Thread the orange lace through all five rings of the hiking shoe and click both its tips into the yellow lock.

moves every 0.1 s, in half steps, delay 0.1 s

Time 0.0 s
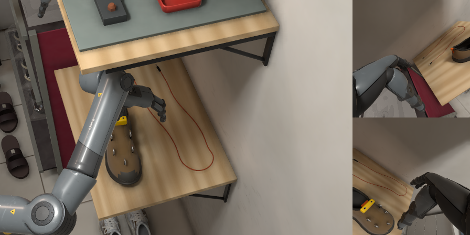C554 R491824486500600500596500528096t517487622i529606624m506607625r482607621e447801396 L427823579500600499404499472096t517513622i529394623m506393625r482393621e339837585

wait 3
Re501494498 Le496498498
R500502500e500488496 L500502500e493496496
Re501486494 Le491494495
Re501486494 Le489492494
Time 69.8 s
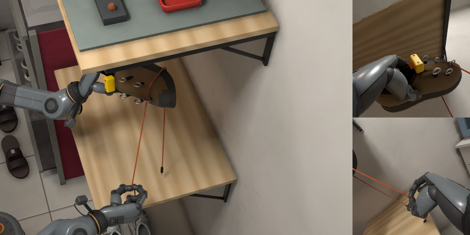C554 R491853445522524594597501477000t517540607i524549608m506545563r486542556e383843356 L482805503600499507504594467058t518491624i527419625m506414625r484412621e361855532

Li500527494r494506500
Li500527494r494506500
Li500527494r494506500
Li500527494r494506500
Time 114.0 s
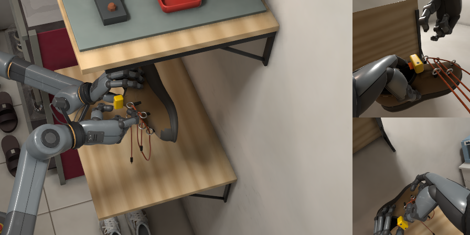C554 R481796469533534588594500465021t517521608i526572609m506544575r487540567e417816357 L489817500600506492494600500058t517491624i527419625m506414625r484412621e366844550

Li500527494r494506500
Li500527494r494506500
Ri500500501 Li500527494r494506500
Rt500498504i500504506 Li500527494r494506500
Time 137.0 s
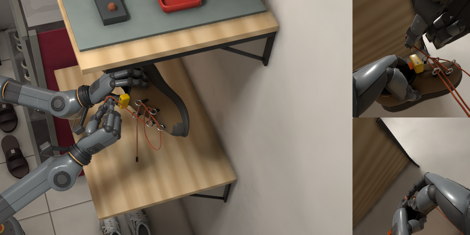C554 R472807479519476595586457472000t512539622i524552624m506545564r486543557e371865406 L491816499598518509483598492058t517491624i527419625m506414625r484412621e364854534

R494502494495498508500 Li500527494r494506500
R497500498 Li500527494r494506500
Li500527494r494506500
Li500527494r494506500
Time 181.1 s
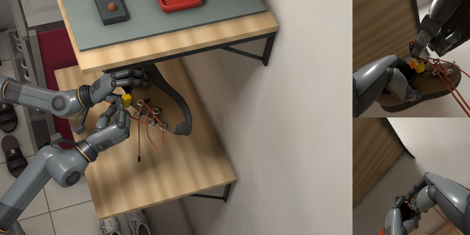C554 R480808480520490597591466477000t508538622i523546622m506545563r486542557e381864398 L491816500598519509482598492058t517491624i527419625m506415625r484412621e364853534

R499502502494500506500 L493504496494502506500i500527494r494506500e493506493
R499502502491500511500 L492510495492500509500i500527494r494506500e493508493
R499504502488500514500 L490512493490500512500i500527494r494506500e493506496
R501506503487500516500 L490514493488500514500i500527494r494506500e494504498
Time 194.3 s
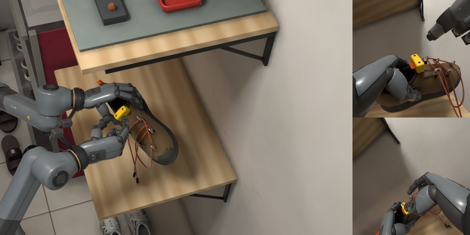C554 R479814465521525594598496479013t517526624i525567625m506544575r487541566e389858380 L485835495573568490435564459058t517491624i527419625m506415625r484412621e363854533

R535536429489508517500 L508488505508506481500i500527494r494506500
R539548437485510519500 L512484508511506476500i500527494r494506500
R535558451484512521500e505484474 L513482509513508473500i500527494r494506500
R529566467486512522500e504490486 L512482510513510473500i500527494r494506500
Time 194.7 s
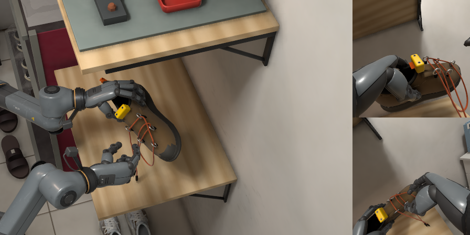C554 R487824451523537590596508472013t517526624i525567625m506544575r487541566e389854373 L488832496582556492445577468058t517491624i527419625m506415625r484412621e362854535

R522572485487512520500e502500501 L512480510514510471500i500527494r494506500
R513578502485512519500 L515478510514510468500i500527494r494506500
R508582510485512519500 L518480509514512468500i500527494r494506500
R507584514488510518500 L518480509516512468500i500527494r494506500
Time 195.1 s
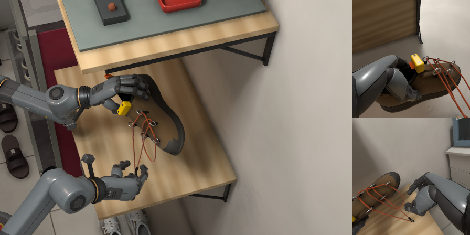C554 R491842450524550583591519463013t517526624i525567625m506544575r487541566e389855375 L492828498592538490461590481058t517491624i527419625m506415625r484412621e362853539

R507580519489510517500 L517482511514510471500i500527494r494506500
R506574523488508514500 L514482512512508474500i500527494r494506500
R509562530491506511500 L509484508509508479500i500527494r494506500
R510554535493506510500e519508529 L507486504507506483500i500527494r494506500
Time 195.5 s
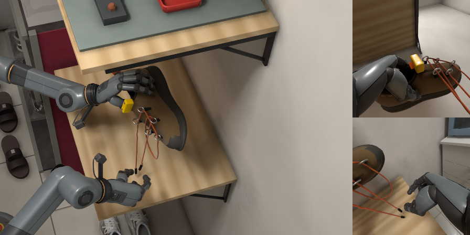C554 R493858455523558578586525456014t517526624i525567625m506544575r487541566e390857381 L495824500597522487477597493058t517491624i527419625m506415625r484412621e367843549

R511542541 L503490502504504491500i500527494r494506500
R512534544499502502500 L502494501501502496500i500527494r494506500
R511524541 Li500527494r494506500
R510518535 Li500527494r494506500
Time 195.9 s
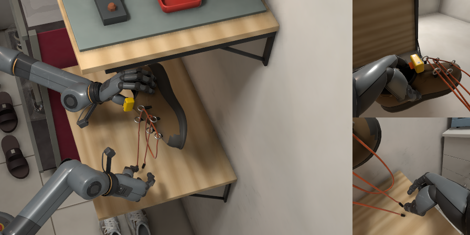C554 R496867464523560577584527454014t517526624i525567625m506544575r487541566e394859388 L496824501597518486482598495058t517491624i527419625m506415625r484412621e369841551

R507514526 Li500527494r494506500
R503508517 Li500527494r494506500
R500502507 Li500527494r494506500
R499500502 Li500527494r494506500
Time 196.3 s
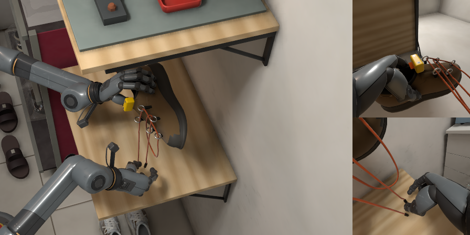C554 R498869468523560577584527454014t517526624i525567625m506544575r487541566e396859391 L496824501597518486481598495058t517491624i527419625m506415625r484412621e369841551

Lt505449484i500527494r494506500
Li500527494r494506500
L497496501i500527494r494506500
Li500527494r494506500
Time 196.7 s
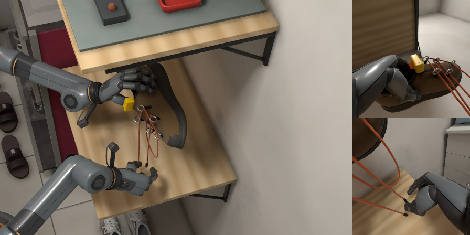C554 R498869468523560577584527454014t517526624i525567625m506544575r487541566e396859391 L496824501597518486481598495058t517491624i527419625m506415625r484412621e369841551

Li500527494r494506500
Li500527494r494506500
Li500527494r494506500
Li500527494r494506500
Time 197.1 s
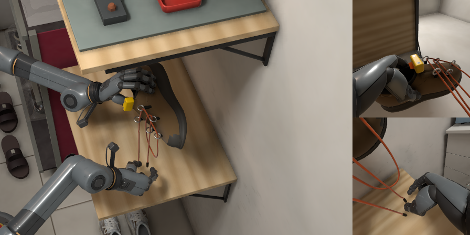C554 R498869468523560577584527454014t517526624i525567625m506544575r487541566e396859391 L496823501597518486481598495058t517491624i527419625m506415625r484412621e369841551

Li500527494r494506500
Lt506449484i500527494r494506500
Li500527494r494506500
Li500527494r494506500
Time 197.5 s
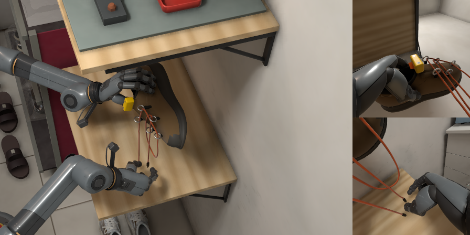C554 R498869468523560577584527454014t517526624i525567625m506544575r487541566e396859391 L496823501597518486481598495058t517491624i527419625m506415625r484412621e369841551

Li500527494r494506500
Li500527494r494506500
Li500527494r494506500
Li500527494r494506500
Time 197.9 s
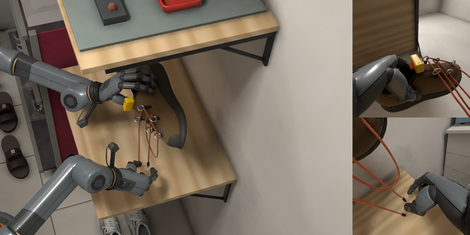C554 R498869468523560577584527454014t517526624i525567625m506544575r487541566e396859391 L496823501597518486481598495058t517491624i527419625m506415625r484412621e369841551

Li500527494r494506500
Rt500503500i500498500 Li500527494r494506500
R499498502 Li500527494r494506500
R501494503504500501500t500509498i499493498m500500499r500500499 Li500527494r494506500
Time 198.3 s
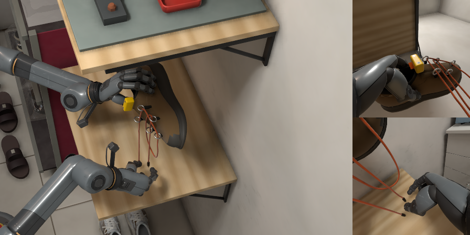C554 R498869468523560577584527454011t517527624i525566625m506544575r487541566e396859391 L496823501597518486481598495058t517491624i527419625m506415625r484412621e369841551

R501492506507500500500t500502500i500497500m500500501r500499500 Li500527494r494506500
R501492510510500499500t500506499i499495499m500500499 Li500527494r494506500
R501494513t500498501i500503501m500500501r500500501 Li500527494r494506500
R503496514503500499500i500501500 Li500527494r494506500
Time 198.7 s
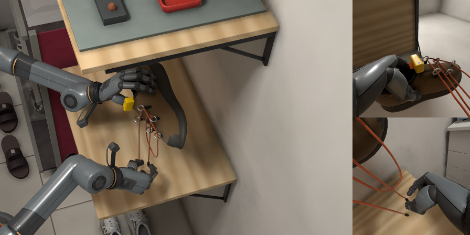C554 R498868470523556580584530455004t517532623i525561624m506544574r487540566e395859393 L496823501597518486481598495058t517491624i527419625m506415625r484412621e369841551

R502498511i500502501 Li500527494r494506500
R500498507 Li500527494r494506500
Li500527494r494506500
Li500527494r494506500
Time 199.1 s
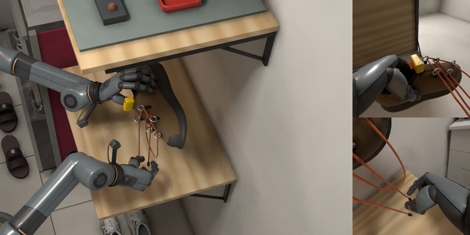C554 R499867472523555580584530455007t517530624i525563625m506544575r487540567e396859394 L496823501597518486481598495058t517491624i527419625m506415625r484412621e369841551

Li500527494r494506500
Li500527494r494506500
Rt500503500i500498500 Li500527494r494506500
Rt500506500i500494500 Li500527494r494506500
R499498497 Li500527494r494506500
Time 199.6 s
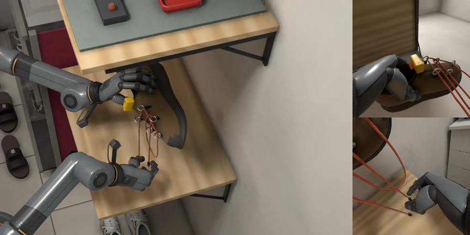C554 R499867472523555580584530455004t517532624i525561625m506544575r487540567e396859394 L496823501597518486481598495058t517491624i527419625m506415625r484412621e369841551

Rt500506500i500494500 Li500527494r494506500
Rt500505500i499494500 Lt507449484i500527494r494506500
Rt500505500i500494500 Li500527494r494506500
Rt500505500i499493499 Li500527494r494506500
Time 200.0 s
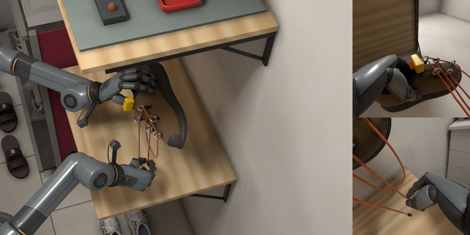C554 R499867472523555580584530455000t517538624i524555626m506544575r487540567e396859394 L496823501597518486481598495058t518491624i527419625m506415625r484412621e369841551

Rt500506499i499493498 Li500527494r494506500
Rt500507499i499493498 Li500527494r494506500
Rt500505498 Li500527494r494506500
Rt501509497i499491497m500500498r500500498 Li500527494r494506500
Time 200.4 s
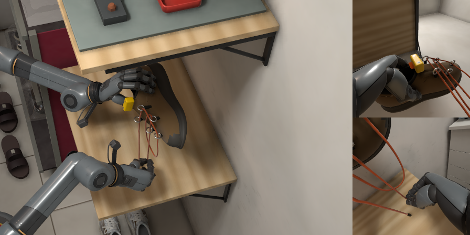C554 R499867472523555580584530455000t516541624i524552625m506544575r487540567e396859394 L496823501597518486481598495058t518491624i527419625m506415625r484412621e369841551

Rt501509497i499490496m500500497r500500497 Li500527494r494506500
Lt505449484i500527494r494506500
Rt502508498i499492497m500500497r500500497 Li500527494r494506500
Rt503508498i500493497m500500497r500500497 Li500527494r494506500
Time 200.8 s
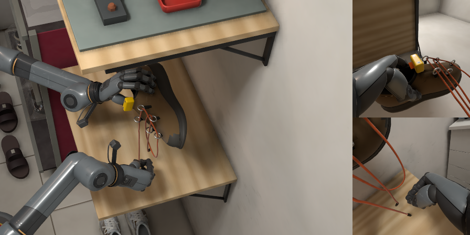C554 R499867472523555580584530455000t514544623i524548624m506544572r487540564e396859394 L496823501597518486481598495058t518491624i527419625m506415625r484412621e369841551

Rt503509497i499491496m500500497r500500497 Li500527494r494506500
Rt504510497i499490496m500500497r500500497 Li500527494r494506500
Rt504503499i500497499m500500497r500501498 Li500527494r494506500
Rt505511496i499487495m500500497r500501498 Li500527494r494506500
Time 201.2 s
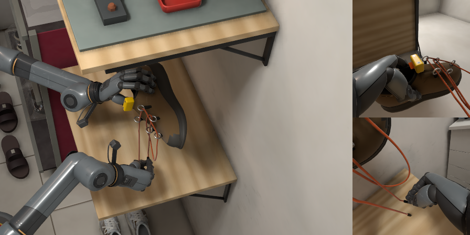C554 R499867472523555580584530455000t513545623i524549624m506544568r487541560e396859394 L496823501597518486481598495058t517491624i527419625m506415625r484412621e369841551

Rt505513495i499486493m500500497r500501498 Li500527494r494506500
Rt505515495i499485493r500501498 Li500527494r494506500
Rt506516494i499486493m500501498r500501498 Li500527494r494506500
Rm500501498 Li500527494r494506500
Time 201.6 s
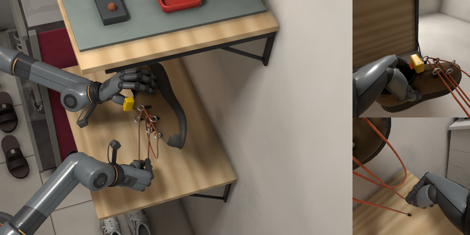C554 R499867472523555580584530455000t512545623i523546623m506545565r487542558e396859394 L496823501597518486481598495058t517491624i527419625m506415625r484412621e369841551

Li500527494r494506500
Li500527494r494506500
Rr500500499 Li500527494r494506500
Li500527494r494506500
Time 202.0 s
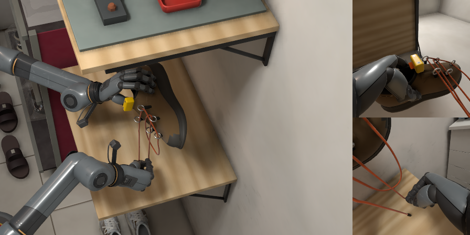C554 R499867472523555580584530455000t512546622i523545623m506545564r486542557e396859394 L496823501597518486481598495058t517491624i527419625m506415625r484412621e369841551

Li500527494r494506500
Rt505501499i500503501 Li500527494r494506500
Rt505496500 Li500527494r494506500
Ri500503501 Li500527494r494506500
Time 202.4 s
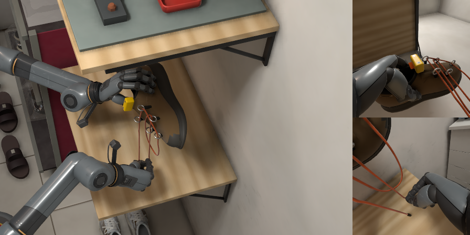C554 R499867472523555580584530455000t513544622i524548624m506545564r486542556e396859394 L496823501597518486481598495058t517491624i527419625m506415625r484412621e369841551

Rt505495501i500503501m500500499 Li500527494r494506500
Rt505493501 Li500527494r494506500
Rt504492501 Li500527494r494506500
Rt505492501i500503501 Li500527494r494506500
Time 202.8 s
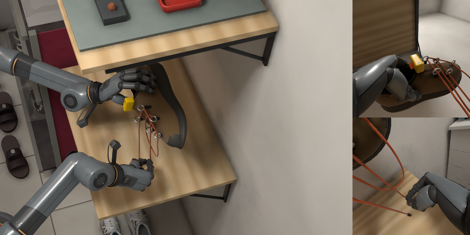C554 R499867472523555580584530455000t517537623i524551625m506545563r486542556e396859394 L496823501597518486481598495058t517491624i527419625m506415625r484412621e369841551

Rt505491501i500503501 Li500527494r494506500
Rt505492501i500503501 Li500527494r494506500
Rt505495501i500503501 Li500527494r494506500
Rt505497500i500503501 Li500527494r494506500
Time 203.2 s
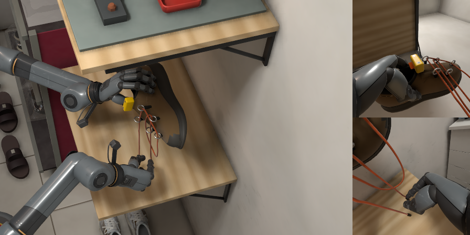C554 R499867472523555580584530455006t522528624i524555626m506545563r486542556e396859394 L496823501597518486481598495058t517491624i527419625m506415625r484412621e369841551

Ri500503501 Li500527494r494506500
Ri500503501 Li500527494r494506500
Ri500503501 Li500527494r494506500
Ri500503501 Li500527494r494506500
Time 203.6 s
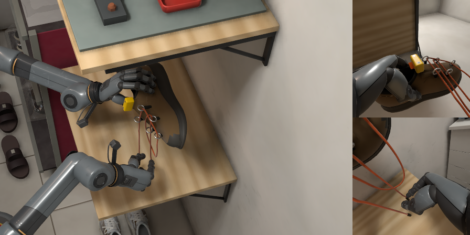C554 R499867472523555580584530455009t526527624i524558627m506545563r486542556e396859394 L496823501597518486481598495058t517491624i527419625m506415625r484412621e369841551

Ri500503501 Li500527494r494506500
Ri500503501 Li500527494r494506500
Ri500503500 Li500527494r494506500
Ri500503500 Li500527494r494506500
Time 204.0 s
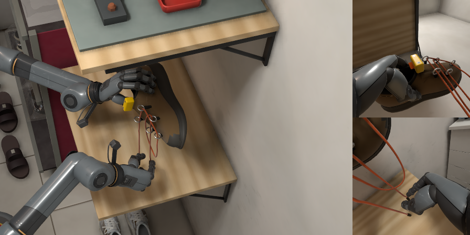C554 R499867472523555580584530455010t526527624i525561627m506545563r486542556e396859394 L496823501597518486481598495058t517491624i527419625m506415625r484412621e369841551

Ri500503500 Li500527494r494506500
Ri500503500 Li500527494r494506500
Ri500503500 Li500527494r494506500
Ri500503500 Li500527494r494506500
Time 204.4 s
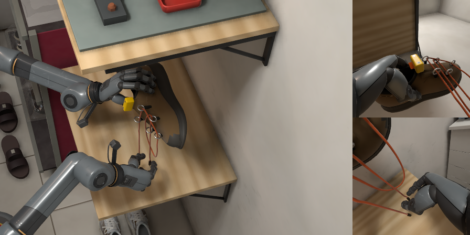C554 R499867472523555580584530455012t526527624i525565627m506545563r486542556e396859394 L496823501597518486481598495058t517491624i527419625m506415625r484412621e369841551

Ri500503500 Li500527494r494506500
Ri500503500 Li500527494r494506500
Ri500503500 Li500527494r494506500
Ri500503500 Li500527494r494506500
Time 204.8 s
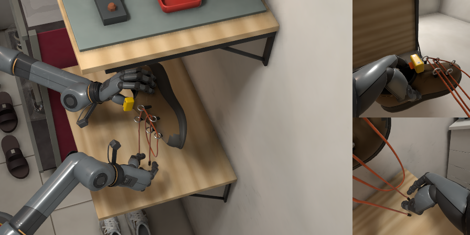C554 R499867472523555580584530455014t526527624i525568627m506545563r486542556e396859394 L496823501597518486481598495058t517491624i527419625m506415625r484412621e369841551

Ri500503500 Li500527494r494506500
Ri500503500 Li500527494r494506500
Li500527494r494506500
Ri500501500 Li500527494r494506500
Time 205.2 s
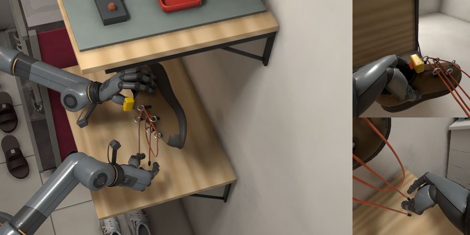C554 R499867472523555580584530455016t526526624i526572627m506545563r486542556e396859394 L496823501597518486481598495058t517491624i527419625m506415625r484412621e369841551

Li500527494r494506500
Li500527494r494506500
Li500527494r494506500
Li500527494r494506500
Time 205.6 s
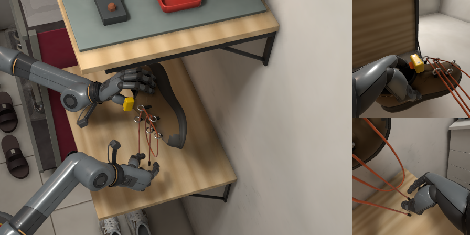C554 R499867472523555580584530455016t526526624i526572627m506545563r486542556e396859394 L496823501597518486481598495058t517491624i527419625m506415625r484412621e369841551

Li500527494r494506500
Li500527494r494506500
Li500527494r494506500
Li500527494r494506500
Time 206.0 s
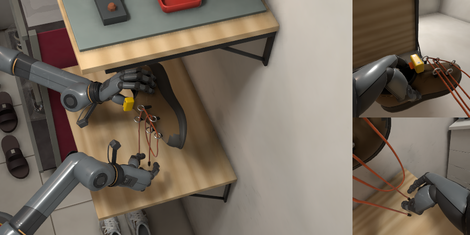C554 R499867472523555580584530455016t526526624i526572627m506545563r486542556e396859394 L496823501597518486481598495058t517491624i527419625m506415625r484412621e369841551

Li500527494r494506500
Li500527494r494506500
R498500499501498498500i500499499 Li500527494r494506500
R500504500499494490500 Li500527494r494506500
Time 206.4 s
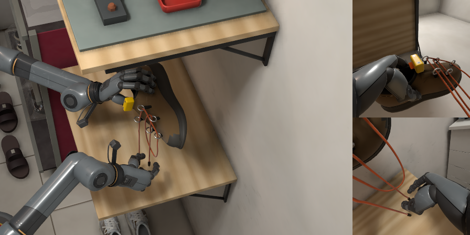C554 R499867472523555580585530456016t526526624i526571627m506545563r486542556e396859394 L496823501597518486481598495058t517491624i527419625m506415625r484412621e369841551

R500508500496488481500i500498499 Li500527494r494506500
R500510500494484477500i500497499 Li500527494r494506500
R500510500495484475500i500496499e494494472 Li500527494r494506500
R501510498497484476500e495494475 Li500527494r494506500
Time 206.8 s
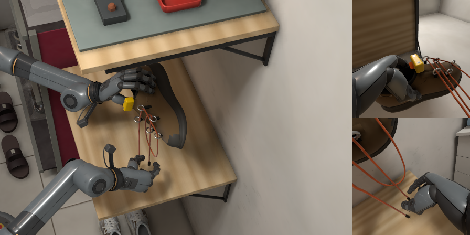C554 R499869472523555581592514464014t526526624i525568626m506545563r486542556e395859389 L496823501597518486481598495058t517491624i527419625m506415625r484412621e369841551

R501508498496488481500i500497499e497496483 Li500527494r494506500
R500504500498494489500e497498493 Li500527494r494506500
Li500527494r494506500
Li500527494r494506500
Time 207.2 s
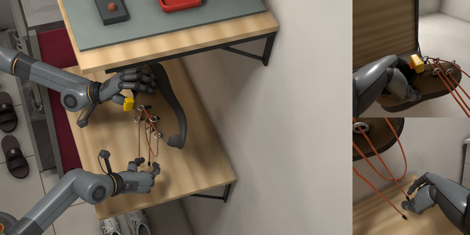C554 R499871472523554581595504470012t526526624i525565625m506545563r486542556e394858387 L496823501597518486481598495058t517491624i527419625m506415625r484412621e369841551

R498498499 Li500527494r494506500
Rt500509500i500495500 Li500527494r494506500
Rt500512499 Li500527494r494506500
Rt500513499 Li500527494r494506500
Rt500510498i499495500 Lt505449484i500527494r494506500
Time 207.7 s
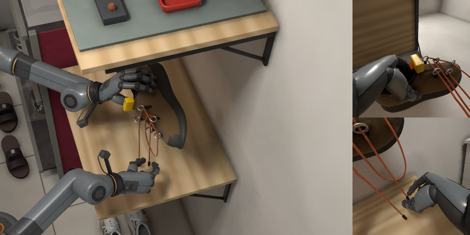C554 R499871472523554581595504470002t526535624i525561625m506545563r486542556e394858387 L496823501597518486481598495058t517491624i527419625m506415625r484412621e369841551

Li500527494r494506500
Rt500507499i499495500 Li500527494r494506500
Rt501509498 Li500527494r494506500
Rt501512496 Li500527494r494506500
